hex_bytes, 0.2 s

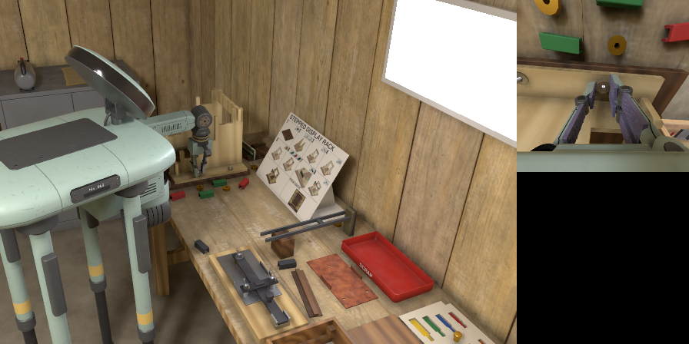R -204 993 1807, -7 99 12, -87 0 -49, 21. Base. Camera 1051, 2 48 88, 100 -4 0

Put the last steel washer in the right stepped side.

8027FF828800800800E2A800800800
